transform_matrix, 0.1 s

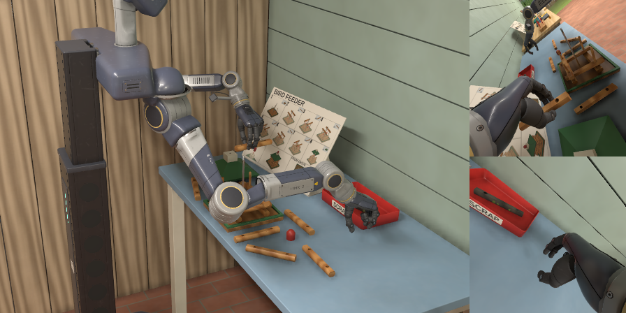R 613 -413 75, 9 0 -100, 100 0 9, 38, tips 15 20 124, 24 73 125, 6 73 125, -10 40 66, -22 39 59. L 493 116 153, 0 -10 -100, -17 98 -10, 17, tips 16 -29 124, 24 -61 125, 7 -61 126, -10 -43 56, -22 -42 51. Base. Camera -411 -1771 1021, 38 84 -40, 91 -41 1
right matrix: 0.005 0.996 0.092 0.613 1.000 -0.005 0.000 -0.413 0.000 0.092 -0.996 0.075; gripper: 0.038; thumb: 0.015 0.020 0.124; index: 0.024 0.073 0.125; middle: 0.006 0.073 0.125; ring: -0.010 0.040 0.066; little: -0.022 0.039 0.059
left matrix: -0.986 -0.165 0.003 0.493 -0.165 0.982 -0.097 0.116 0.013 -0.096 -0.995 0.153; gripper: 0.017; thumb: 0.016 -0.029 0.124; index: 0.024 -0.061 0.125; middle: 0.007 -0.061 0.126; ring: -0.010 -0.043 0.056; little: -0.022 -0.042 0.051
base: 0.000 0.000 0.000

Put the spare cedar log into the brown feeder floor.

right matrix: 0.006 0.995 0.099 0.607 1.000 -0.006 0.000 -0.413 0.001 0.099 -0.995 0.080; little: -0.021 0.039 0.059
left matrix: -0.986 -0.164 0.011 0.487 -0.165 0.982 -0.097 0.117 0.005 -0.097 -0.995 0.156; gripper: 0.002; thumb: 0.018 -0.050 0.117; index: 0.022 -0.051 0.122; middle: 0.006 -0.051 0.122; little: -0.021 -0.041 0.051
base: -0.044 0.000 -0.001
